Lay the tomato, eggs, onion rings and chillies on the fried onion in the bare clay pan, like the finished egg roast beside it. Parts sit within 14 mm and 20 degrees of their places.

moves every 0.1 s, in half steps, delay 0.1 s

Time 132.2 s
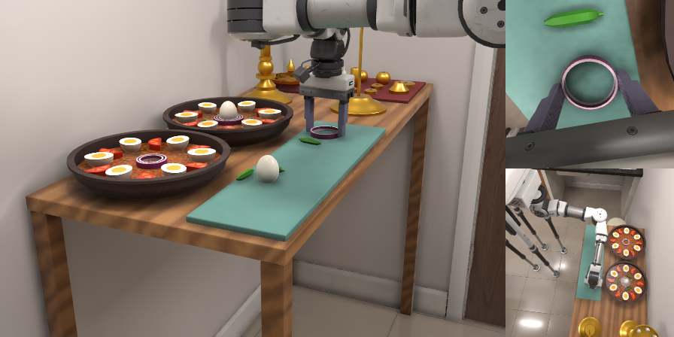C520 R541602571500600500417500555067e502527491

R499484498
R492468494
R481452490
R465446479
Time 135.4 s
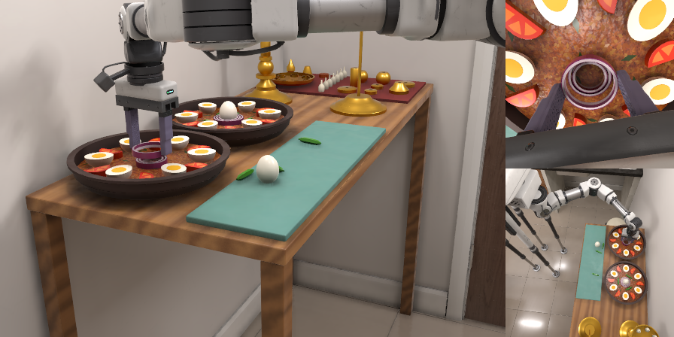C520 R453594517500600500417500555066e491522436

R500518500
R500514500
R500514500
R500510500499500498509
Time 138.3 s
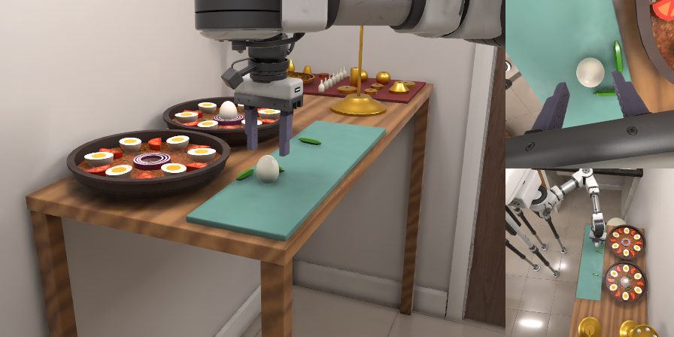C520 R508589502500600500417500555055e497515414

R498502501500500500497
R498516501
R498532501
R498540501
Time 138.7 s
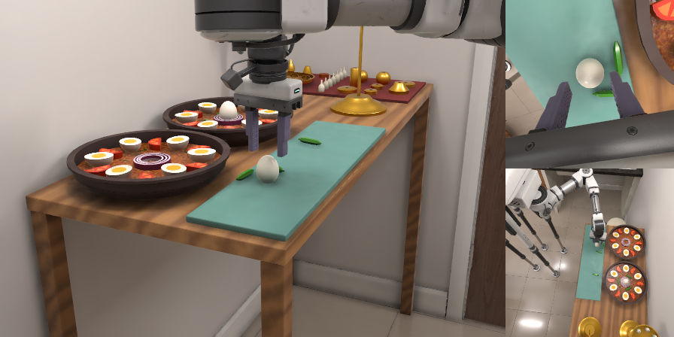C520 R507590502500600500417500555049e496516414

R500540500
R500530500
R500518500
hold
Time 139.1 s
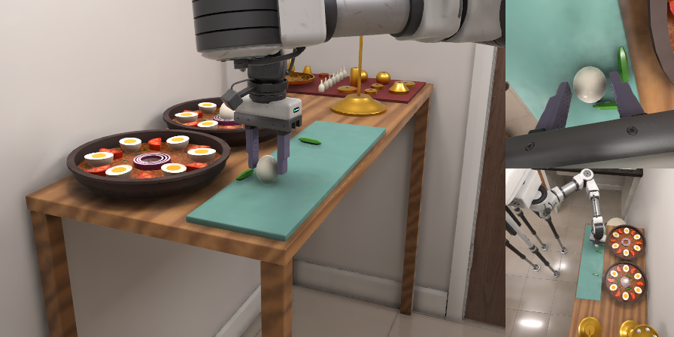C520 R507598503500600500417500555049e496521415

R500502500
R500500500500500500497
hold
R499500498500500500496
hold
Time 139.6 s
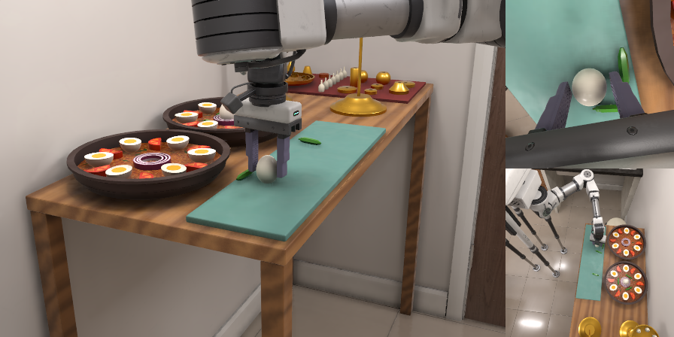C520 R507599503500600500417500555048e496521415

R500500500500500500497
hold
R500500500500500500497
hold
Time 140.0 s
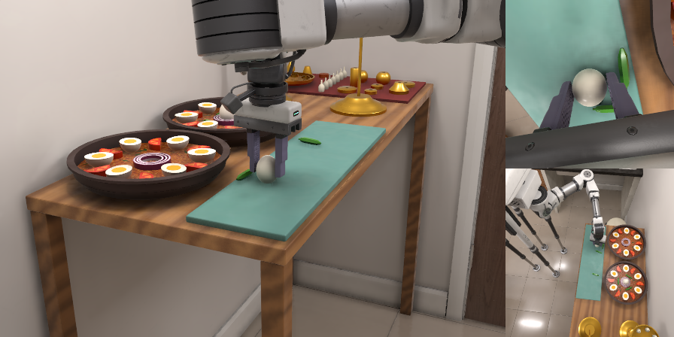C520 R507599502500600500417500555040e496521415

hold
hold
R500488500
R496476501
R487460505e501474502
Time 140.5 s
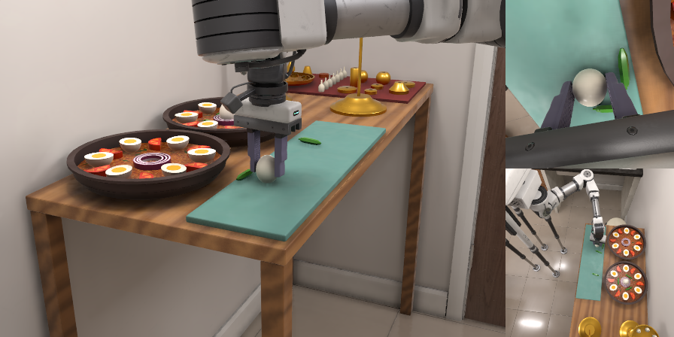C520 R507598502500600500417500555040e496520414

R473448507e501466502
R448448514e499470509
R423456521e496482512
R409470526e493494522
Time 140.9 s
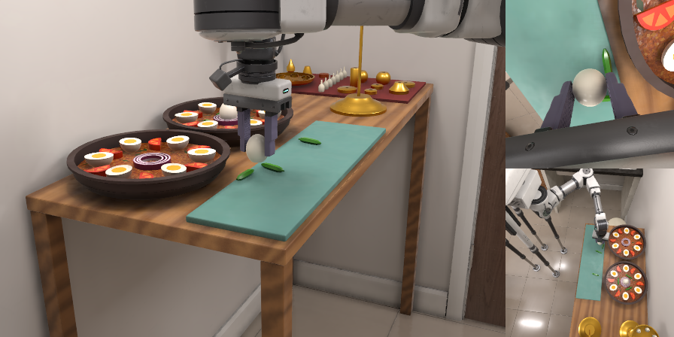C520 R501589504500600500417500555040e496515415

R403484526e491496529
R403494526e489500536
R403498526500500500500e488508538
R403502526e488514543
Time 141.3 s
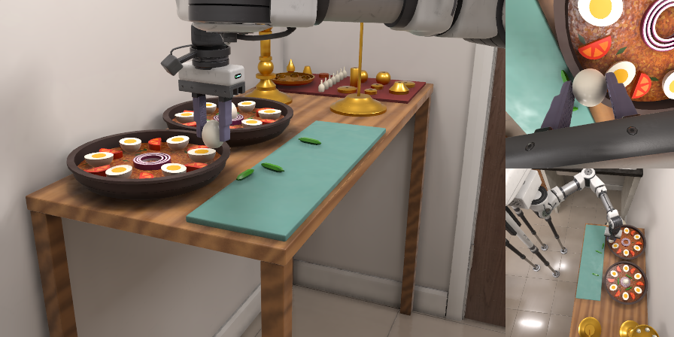C520 R480584510500600500417500555040e494514421

R403504526e489510546
R414508522e490510548
R428512519e492510543
R450516514
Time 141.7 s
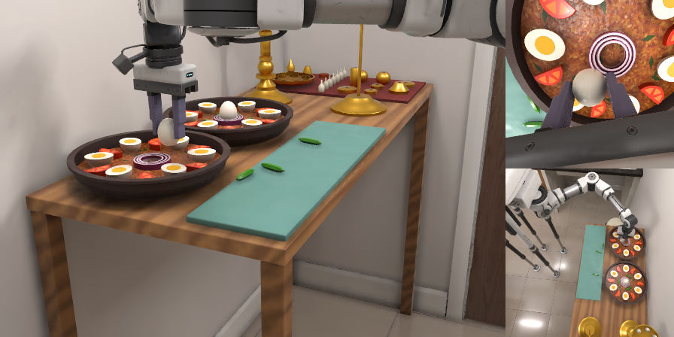C520 R460585515500600500417500555040e492517431

R471518508
R486512503
hold
hold
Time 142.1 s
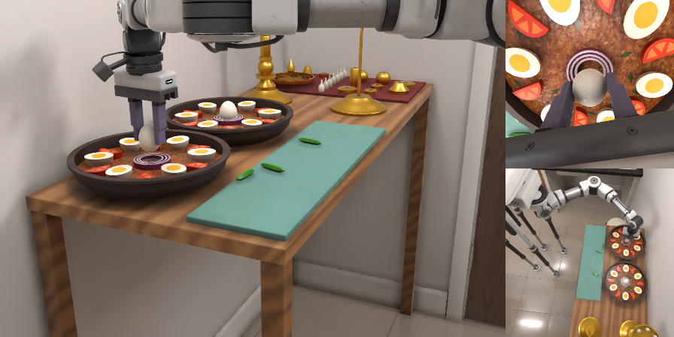C520 R452588517500600500417500555040e491519436

hold
R503512501
R503524501
R503530501
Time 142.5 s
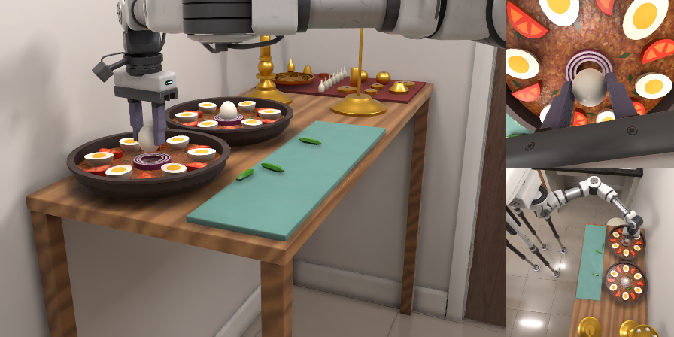C520 R452589517500600500417500555040e491520436

R500528500
R500520500
R500512500499500498506
hold
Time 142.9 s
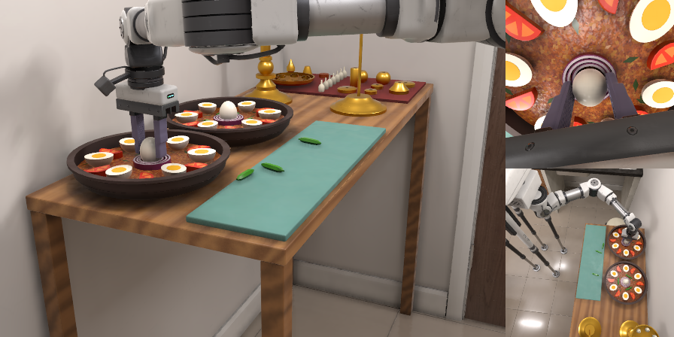C520 R453595517500600500417500555040e491523436

R500500500500500500500
hold
R500498500
R500484500
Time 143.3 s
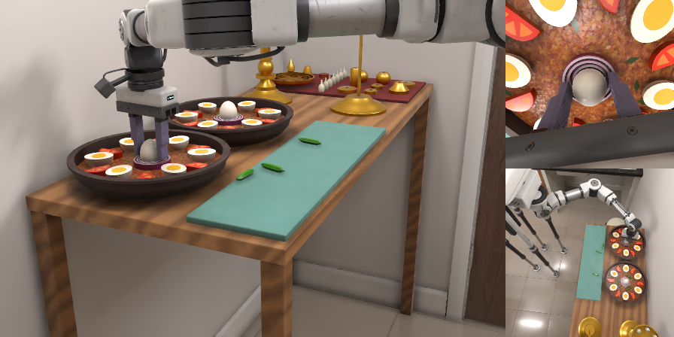C520 R453595517500600500417500555046e491523436

R500466500
R502448499e501466497
R506436500500500500497
R530436494
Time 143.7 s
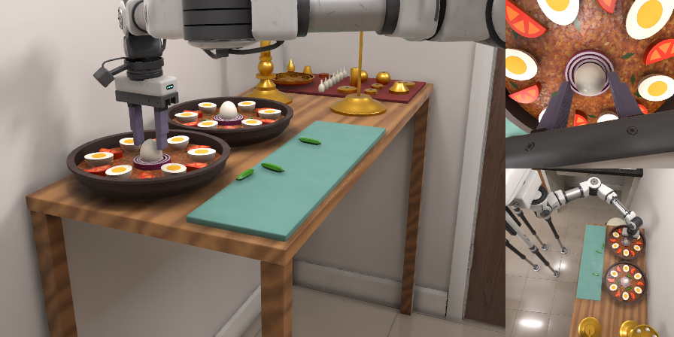C520 R453589517500600500417500555046e491520436

R557446488500498500500
R579470483e508476457
R591490481500498500497e509482454
R594502479e510492456
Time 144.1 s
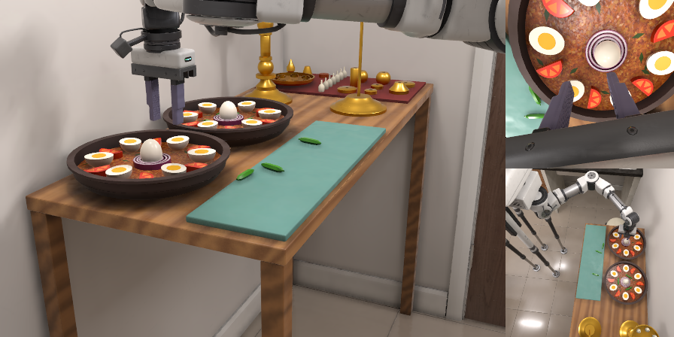C520 R464578515499600500416499554043e492513429

R596506479499500498497e510496462
R595510481499498498500e509494471
R591520482499498498497e507502476
R575534484e504510482
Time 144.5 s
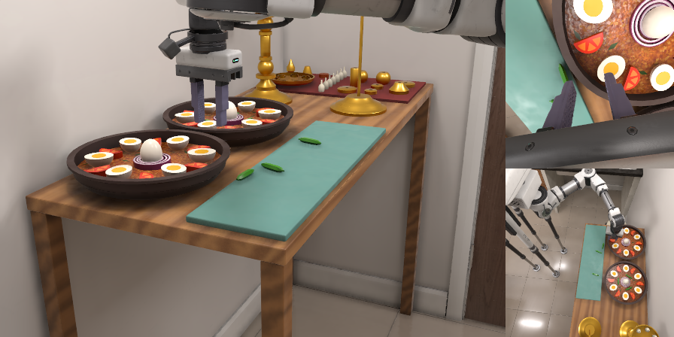C520 R484579510499600500416499554037e495511421

R555542487499500498497
R531542493500498500500
R514534497500498500497
R504520501
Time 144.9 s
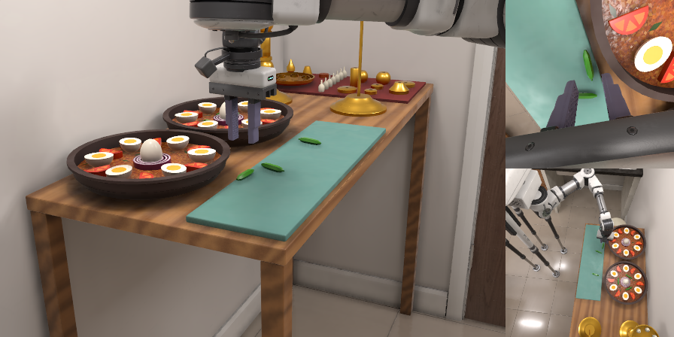C520 R497587508500600500415500553031e495514419

R503508501500500500497
R500500500
R500500500500500500497
hold
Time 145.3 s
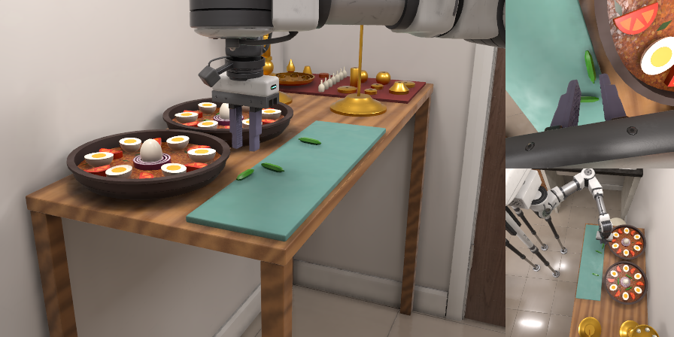C520 R498589508500600500415500552025e495515419

R500504500500500500497
R497522499
R497542499500502500500
R498552501
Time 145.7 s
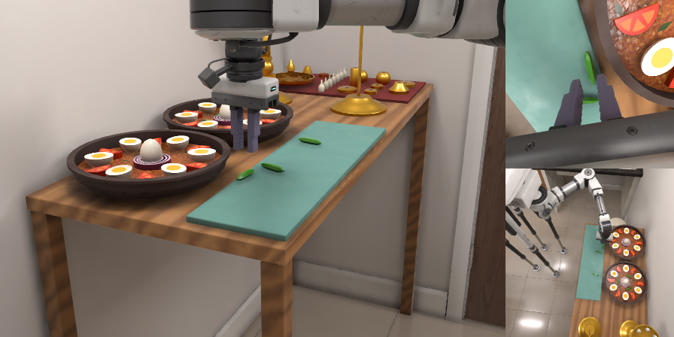C520 R497591508500600500415500552019e495517419

R500550500e498524505
R498538501e498512505
R500524500e500510500
R500512500
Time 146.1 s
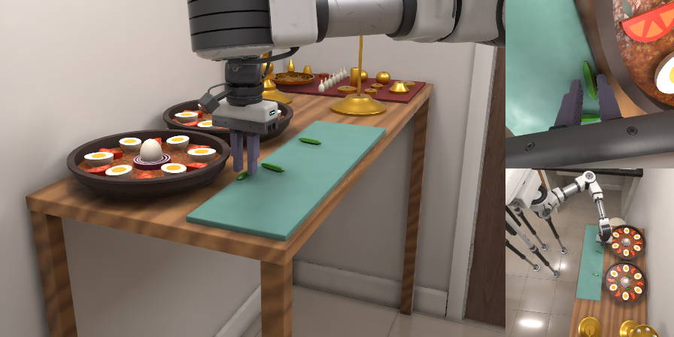C520 R497601508500600500415500553019e494521420

hold
R500498500500500500497
R500498500500500500496
hold
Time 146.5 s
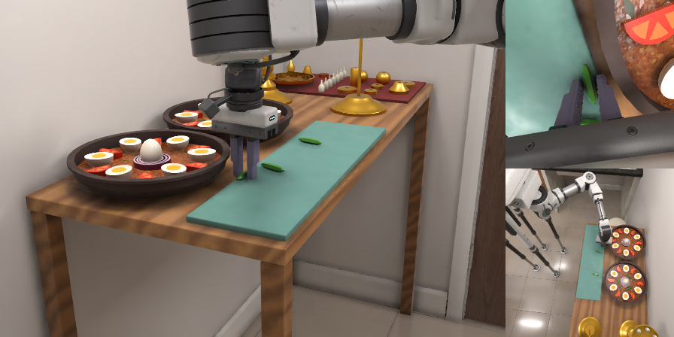C520 R497603508500600500415500553019e494523420

hold
hold
R500500500500500500497
hold
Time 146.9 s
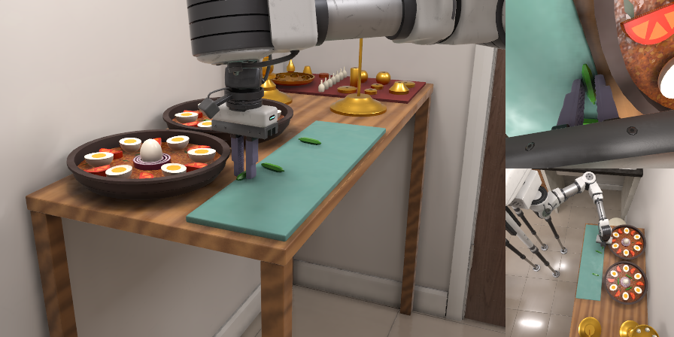C520 R497602508500600500415500553015e494522420

R500500500500500500497
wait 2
R500498500
R500490500
R500476500500500500496
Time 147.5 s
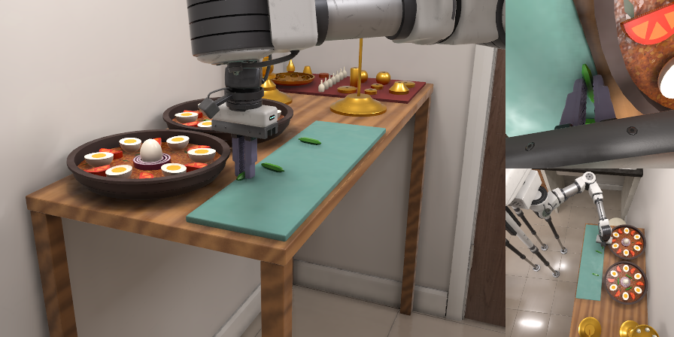C520 R497602508500600500415500553011e494522420

R500456500500500500508
R497440499
R482428502499498498500e502462495
R459426504499496498500e503458501
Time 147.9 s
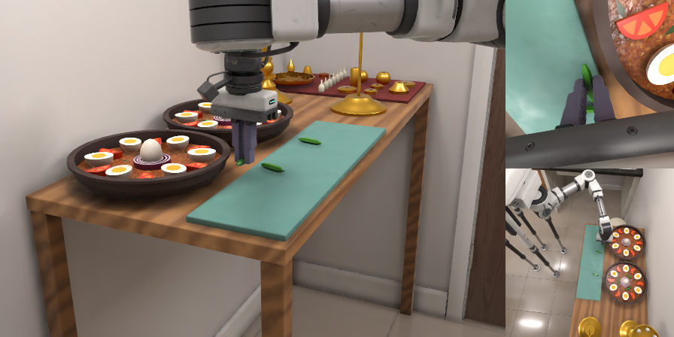C520 R496592508500600500415500553010e495516419

R432448507500494500500e500474506
R412476510500494500500e496492514
R402500511500494500500
R404516511500494500500
